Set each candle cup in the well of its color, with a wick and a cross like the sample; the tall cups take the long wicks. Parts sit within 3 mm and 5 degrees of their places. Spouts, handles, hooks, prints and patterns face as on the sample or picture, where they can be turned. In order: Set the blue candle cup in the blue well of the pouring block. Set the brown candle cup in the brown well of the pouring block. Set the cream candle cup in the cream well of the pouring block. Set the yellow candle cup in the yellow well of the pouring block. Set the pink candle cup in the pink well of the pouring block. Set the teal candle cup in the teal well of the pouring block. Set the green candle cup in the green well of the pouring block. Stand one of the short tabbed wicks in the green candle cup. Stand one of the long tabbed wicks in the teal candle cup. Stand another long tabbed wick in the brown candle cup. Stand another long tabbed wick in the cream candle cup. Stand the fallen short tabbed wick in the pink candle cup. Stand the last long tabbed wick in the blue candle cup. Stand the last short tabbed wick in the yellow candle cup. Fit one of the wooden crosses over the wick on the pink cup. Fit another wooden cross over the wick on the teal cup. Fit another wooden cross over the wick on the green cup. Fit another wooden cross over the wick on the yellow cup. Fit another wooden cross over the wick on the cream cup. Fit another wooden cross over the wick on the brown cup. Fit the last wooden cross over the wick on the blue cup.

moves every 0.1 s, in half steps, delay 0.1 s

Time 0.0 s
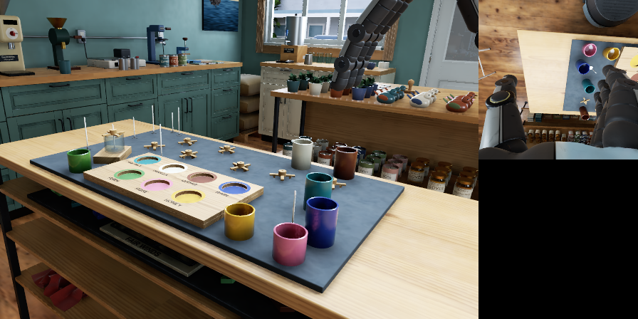C519 R554513365500600500420500560152t500408676i530590678m500590678r470590678e483362321

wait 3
R500498500e497502499
Re495504496
hold
Re496504500
Re494506501
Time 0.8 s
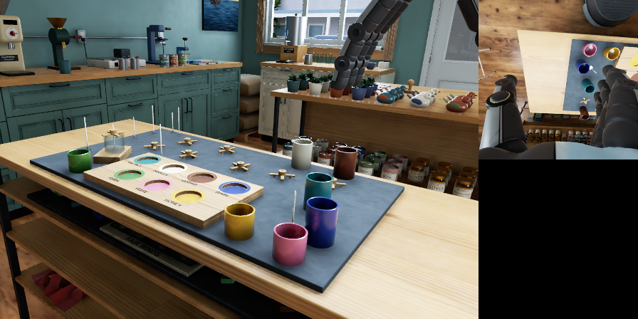C519 R554512365500600501420500560152t500408676i530590678m500590678r470590678e482363321

Re490510499
Re489508497
Re489510497
Re489510497
Re489512497
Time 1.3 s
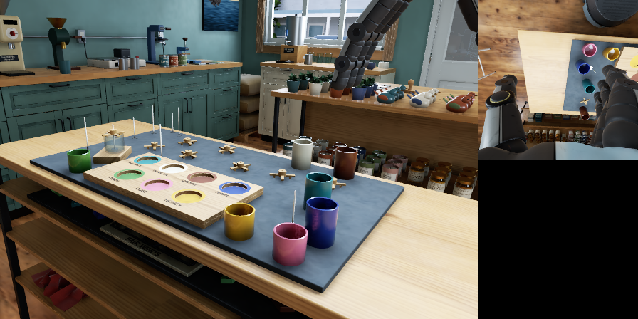C519 R554512364500600500420500560152t500408676i530590678m500590678r470590678e480365321

Re487512498
Re487514498
Re486516496
Re485518497
Re483518498
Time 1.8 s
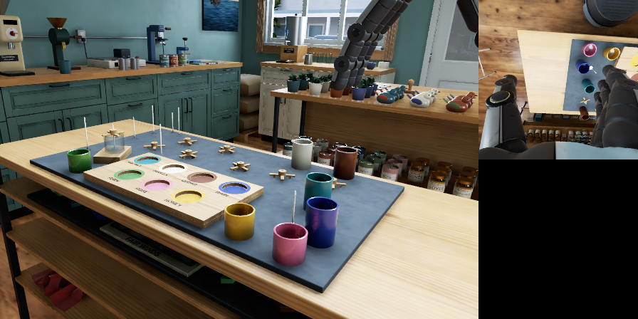C519 R554512365500600500420500560152t500408676i530590678m500590678r470590678e477369320

Re483520498
Re482520496
Re483522498
Re483522498
Re483522498
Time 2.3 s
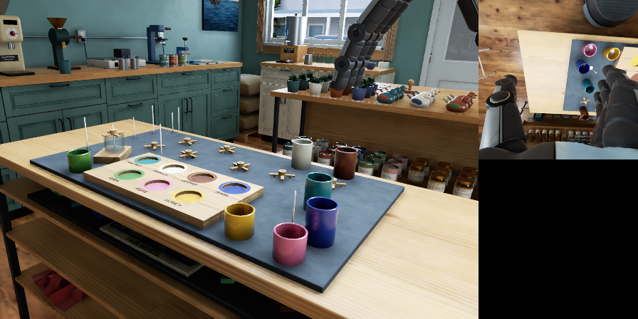C519 R554512364500600501420500560152t500408676i530590678m500590678r470590678e473373320

Re483522498
Re483524498
Re484524500
Re484524500
Re484524500
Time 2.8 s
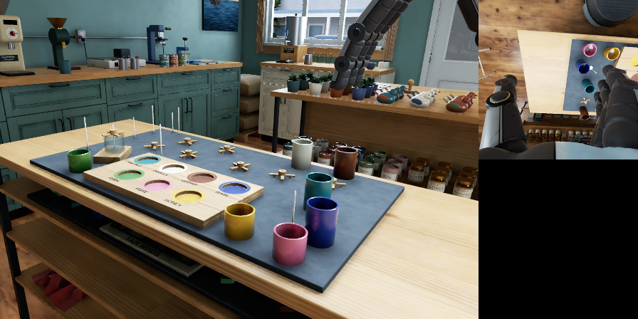C519 R554512364500600501420500560152t500408676i530590678m500590678r470590678e468379319

Re484526500
Re484526500
Re485526502
Re485526502
Re485526502
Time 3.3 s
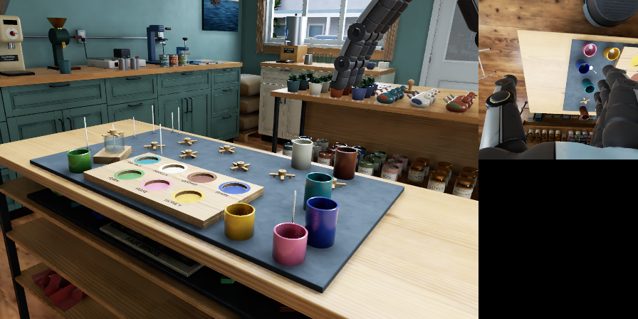C519 R554512364500600501420500560152t500408676i530590678m500590678r470590678e464385319

Re485526502
Re486526503
Re486528503
R500502500e485530502
Re485530502
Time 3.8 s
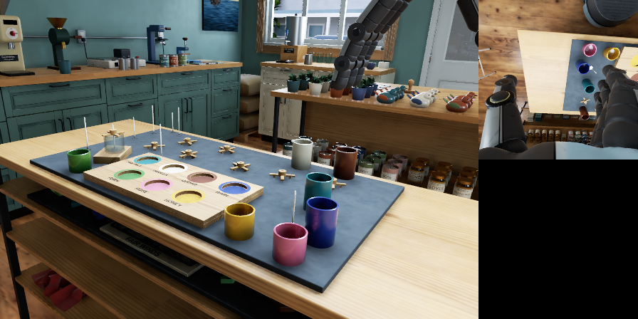C519 R554512364500600500420500560152t500408676i530590678m500590678r470590678e460392320

Re486528503
Re486528503
Re486530503
Re486530503
Re489526504
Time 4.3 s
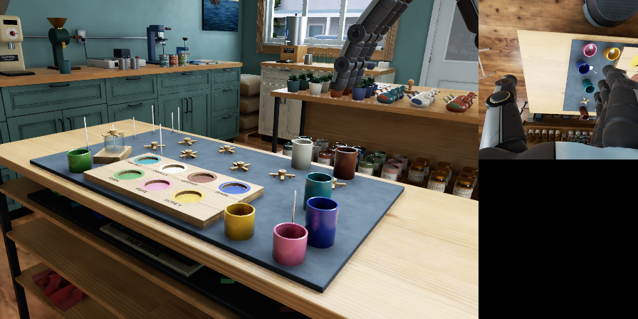C519 R554512364500600501420500560152t500408676i530590678m500590678r470590678e456399320

Re490522503
Re494520501
Re494520501
R500502500e495516503
Re495514503
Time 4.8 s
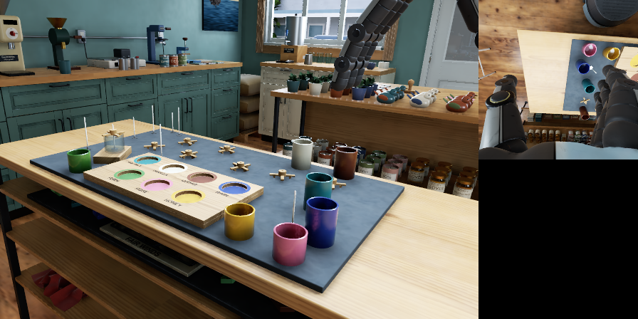C519 R554512365500600501420500560152t500408676i530590678m500590678r470590678e453405321

Re497512502
hold
Re498508501
hold
hold
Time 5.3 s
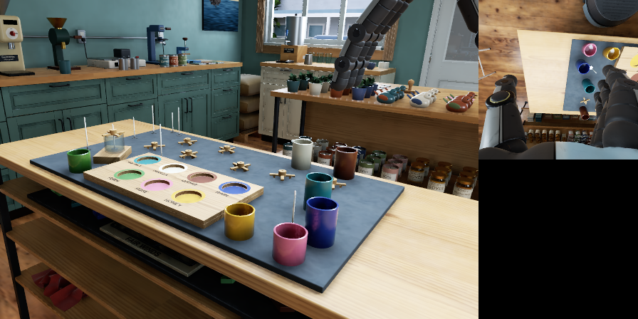C519 R554512365500600501420500560152t500408676i530590678m500590678r470590678e452408322

hold
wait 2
Ri500507497r500507497
Ri500517491r500517491
Ri500523487r500523487
Ri500522486r500522486
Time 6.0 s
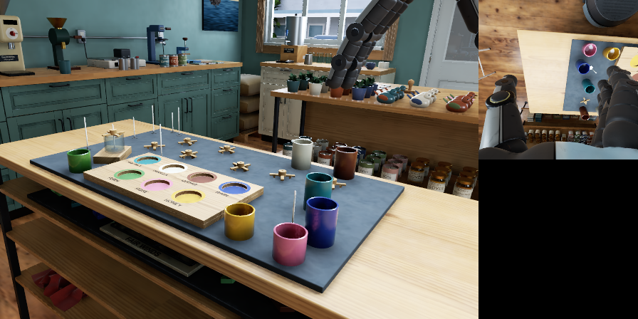C519 R554512365500600501420500560152t500408676i530601673m500590678r470601673e452408322

Ri500516489r500516489
Ri500511492r500511492
Ri500507495r500507495
Ri500505496r500505496
R498502501t500502500m500498500
R497510506500498500500t500506500m500495500
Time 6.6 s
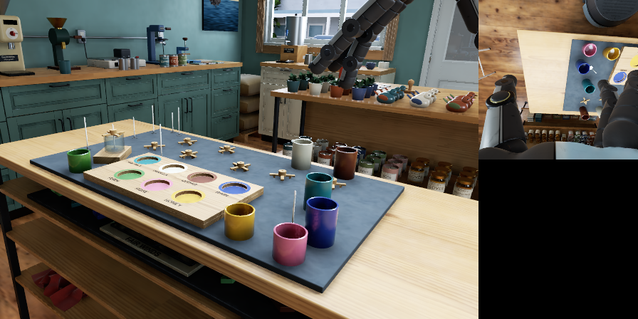C519 R554512365500600501420500560152t500407676i530624658m500590678r470624658e452408322

R492520514500494500500t500509500m500492500
R484540525500488500500t500510500m500490500
R478556535500482500500t500510499m500490499
R471572546500478500500t500509499m500490499
R468580553500474500500t500507500m500490500
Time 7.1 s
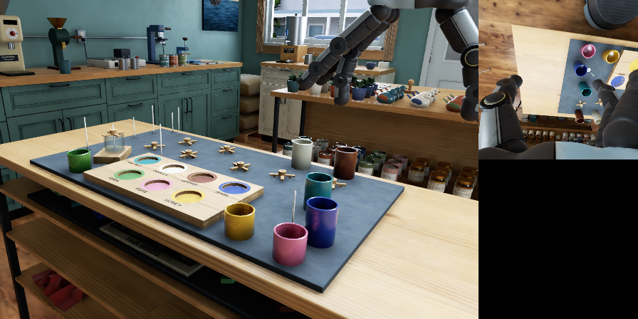C519 R551520369500600500416500554135t500419676i530625657m500578678r470625657e454409322

R466586554500474500500t500506500m500490500
R465586552500474500500t500506500m500489500
R465586552501474502500t500507500m500488500
R467584551501474502500t500508500m500488500
R468578550500476500500t500508500m500489500
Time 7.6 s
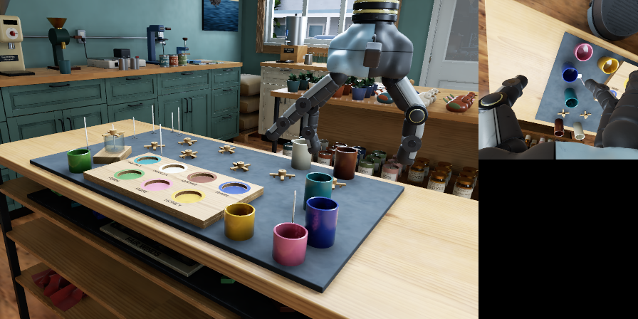C519 R543542383500600500406500533109t500429676i530625657m500562678r470625657e461415325

R472572544500478500500t500508500m500495500
R478562533500482500500t500509500m500496500e527534508
R485550522500486500500t500509499e522530502
R491534512502492499500t500510499e514520501
R497520506502496499500t500501500i500499501m500492500r500499501e510510501
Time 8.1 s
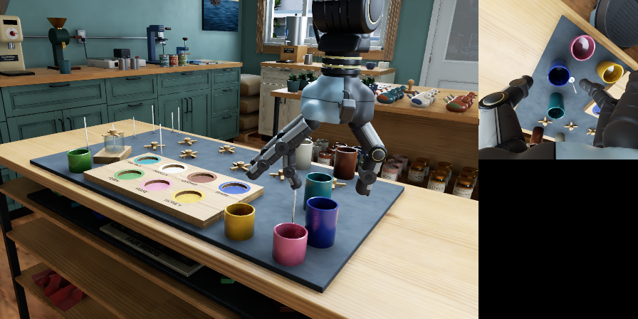C519 R537559392499600500401499516088t500440676i530625657m500551678r470625657e469423328

R498510501t500509500i500494505m500479497r500494505e505506502
Rt500499500i500501500m500501500r500501500e503502501
Rt500503500
Rt500503500i500503497m500509501r500503497
Rt500501500m500505500
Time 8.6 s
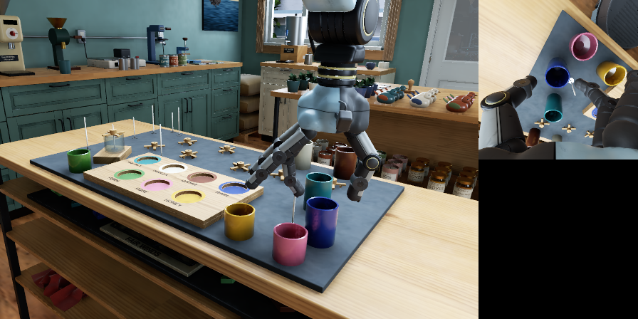C519 R536562393499600500401499514076t500446676i530623658m500545678r470623658e470424328

hold
hold
hold
R500508500t500502500m500498500
R500520500499498503500t500506500m500494500
R500530500t500509500m500491500
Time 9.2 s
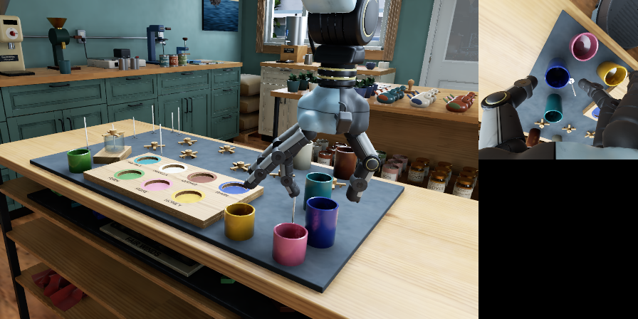C519 R536563393499600500401499514078t500448676i530624657m500549678r470624657e470424328

R502534499t500511500m500489500
R500528500t500512500m500488500
R499520503t500503500m500499500
Rt500504499i500498502m500494499r500498502
R500504500t500509498i500496504m500487497r500496504
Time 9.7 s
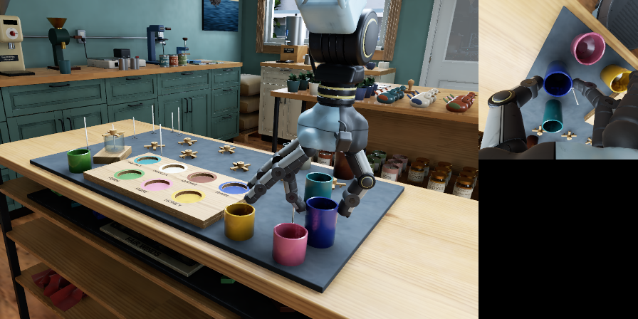C519 R537570393498600500401498513055t500460676i530624657m500538678r470624657e474429329

Rt500514497i500493506m500478495r500493506
Rt500514497i500492506r500492506
Rt500515497i500492506m500480495r500492506
Ri500492506r500492506
R500496500i500492505r500492505
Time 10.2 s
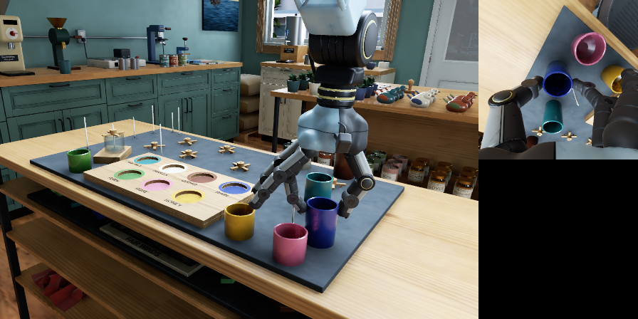C519 R537570393498600500401498513049t500462675i530615665m500534677r470615665e474429329

R500488500t500514497i500492505r500492505
R498474501i500492505r500492505
R497450502500498500500i500492505r500492505
R493426508500496500500i500492505r500492505
R485408518i500492504r500492504
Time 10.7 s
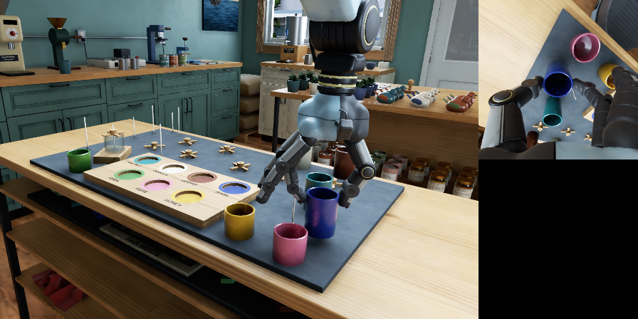C519 R536563394498600500401498512049t500462675i530603672m500535678r470603672e472426328

R474406531500496500500
R460422550500494500500
R444446568500494500500i500497501r500497501
R435478580500496500500
R433500584500496500500
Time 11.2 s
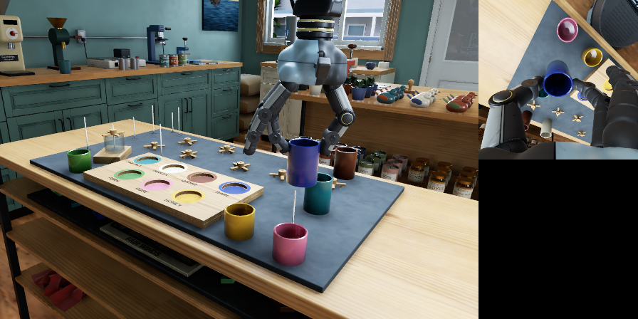C519 R527544405499600500400499508049t500462675i530595676m500535678r470595676e462414332

R433518584500494500500
R434526583
R434526583501496502500
R433526581501494502500
R438530577502494499500e514510549
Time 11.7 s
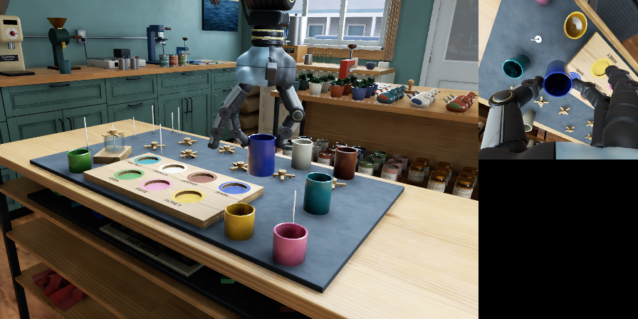C519 R510549427499600500400499504049t500462675i530594676m500535678r470594676e463412346

R443536569502496499500
R456538552
R471540535501496502500
R485532518
R495522507
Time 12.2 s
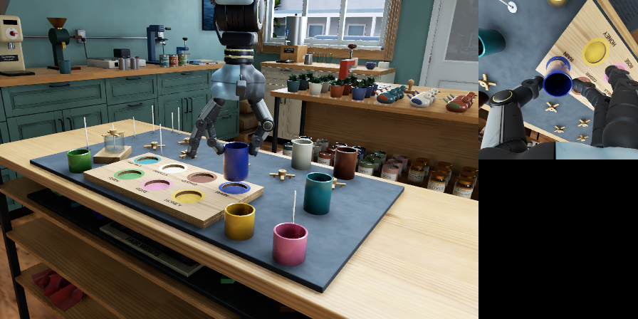C519 R498559441499600500400499501049t500462675i530594676m500535678r470594676e467415358

R498510501
hold
hold
hold
hold
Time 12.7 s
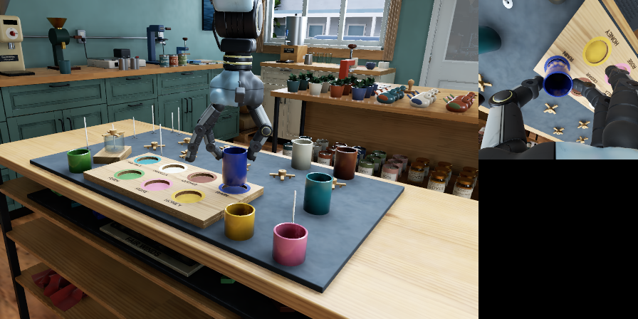C519 R498561441499600500400499500049t500462675i530594676m500535678r470594676e468417359

R501508502
R501516502
R501520502
R503520501
R500516500
R500514500
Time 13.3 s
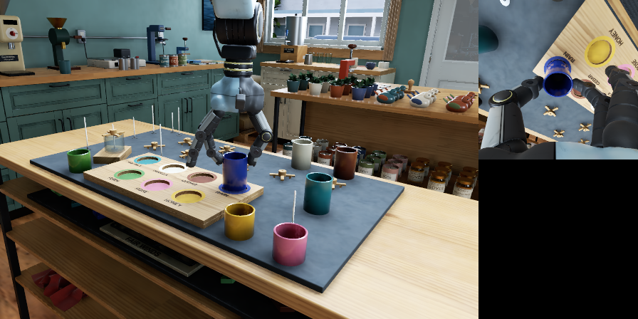C519 R499565442499600500400499501049t500462675i530594676m500535678r470594676e470419360

hold
hold
hold
R500500500t500507499m500489498
R500502500t500501500m500499500
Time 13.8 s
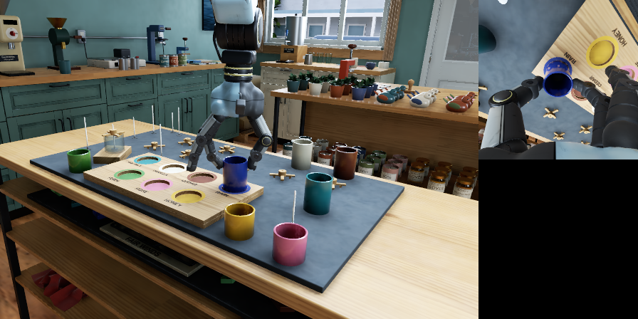C519 R499567442499600500400499500049t500462675i530594676m500535678r470594676e471420361

Rt500499500m500501500
hold
Rt500499500m500501500
R498498501t500499500
R498488501t500495500i500502499m500505500r500502499
R500476500t500490500i500515492m500509500r500515492
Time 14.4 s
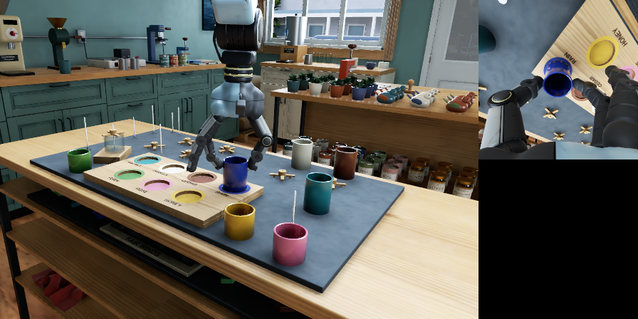C519 R499567442499600500400499500054t500460676i530594676m500537678r470594676e471420361

R505456502t500487500i500520489m500511500r500520489
R513442507t500490500i500517490m500510500r500517490
R539444520500498500500t500495500i500514490r500514490
R565458530500494500500i500512491r500512491
R587482540500492500500
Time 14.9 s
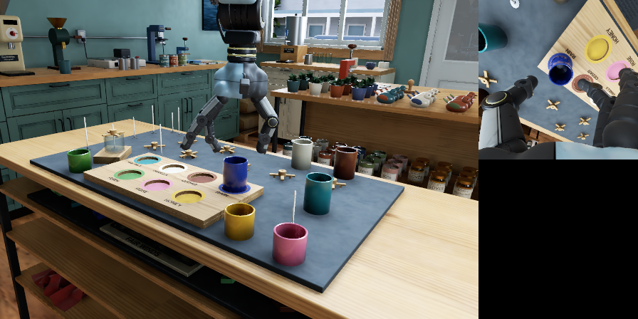C519 R502556443499600501400499500078t500448676i530615665m500549678r470615665e468416358

R596496544499490498500i500505496r500505496
R597506546499488498500i500502498r500502498
R597508546499488498500
R597510546499488498500
R598508548501488497500
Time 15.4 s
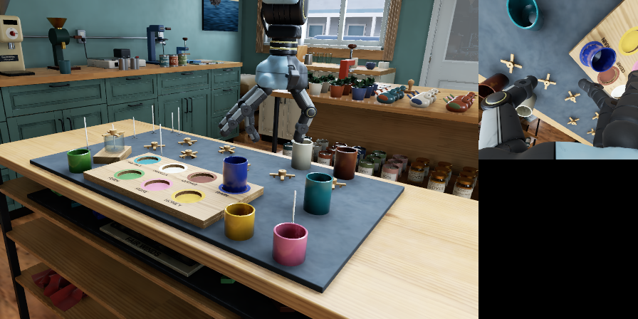C519 R525554454499600500400499491079t500448676i530624657m500550678r470624657e478430365

R598508548501490497500
R597506546501490497500
R598508548501490497500
R597508549501488497500
R593508546501490497500
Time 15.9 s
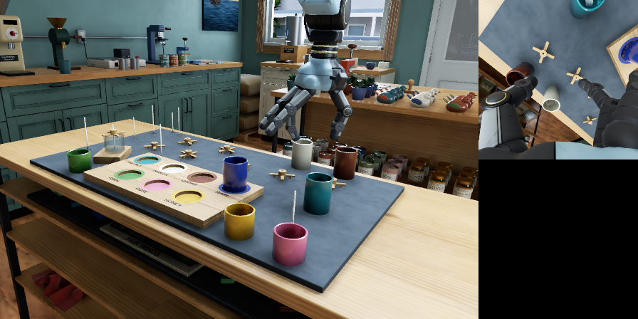C519 R550556465498600500402498481079t500448676i530625657m500550678r470625657e487448377

R585508541501490497500
R572512533
R554518527500496496500
R532518516
R514516508
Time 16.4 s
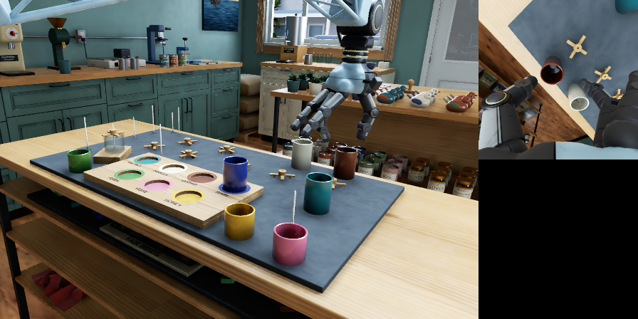C519 R570559474498600500403498474079t500448676i530625657m500550678r470625657e491468394

R505510502
hold
hold
hold
R500498500
